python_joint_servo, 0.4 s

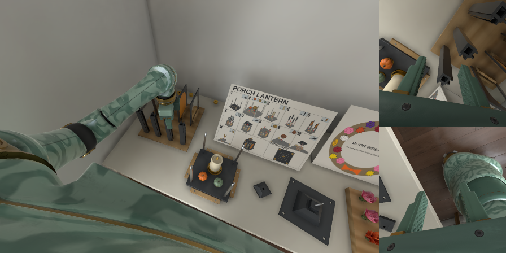R joints 53 78 -123 139 40 -69 22, 123 -313 160, 1 -1 -100, -99 12 -1, 48. L joints 27 31 -28 99 91 -134 15, 425 261 223, -1 -2 -100, 91 41 -1, 49. Torso joints 489. Base. Head 24 55. Camera 92 29 756, 52 23 -82, 40 -92 0
right.servo_j([0.924, 1.357, -2.153, 2.419, 0.695, -1.206, 0.381])
right.gripper.move(0.048)
left.servo_j([0.476, 0.544, -0.495, 1.729, 1.584, -2.341, 0.257])
left.gripper.move(0.049)
torso.move(0.489)
base.move(0.000, 0.000, 0.000)
head.move(0.413, 0.964)

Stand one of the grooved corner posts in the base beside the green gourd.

right.servo_j([0.925, 1.358, -2.153, 2.420, 0.696, -1.207, 0.382])
left.servo_j([0.439, 0.650, -0.325, 1.577, 1.528, -2.215, -0.313])
head.move(0.413, 0.962)
